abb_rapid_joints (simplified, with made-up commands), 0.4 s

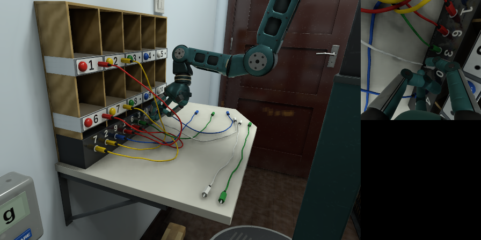R joints -13 6 90 19 -106 -4, 439 168 48, 40 44 -80, 86 11 49, 30, tips 0 30 106, 17 10 152, -17 10 153. Torso joints 759. Base. Camera -150 751 353, 60 -72 -35, -76 -65 4
MoveAbsJ [-12.6,6.1,89.5,19.3,-106.0,-4.1], v10, fine, tool0;
g_MoveTo 29.9;
Set_thumb [0.0,29.9,105.9];
Set_index [17.1,9.9,152.3];
Set_middle [-17.4,10.0,152.6];
Set_torso [758.8];
Set_base [0.0,0.0,0.0];

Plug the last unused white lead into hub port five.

MoveAbsJ [-5.8,-7.4,112.0,16.1,-111.1,-30.0], v300, fine, tool0;
g_MoveTo 29.6;
Set_thumb [0.0,29.8,106.0];
Set_index [17.1,9.6,152.4];
Set_middle [-17.0,10.2,152.8];
Set_base [0.1,0.0,0.0];
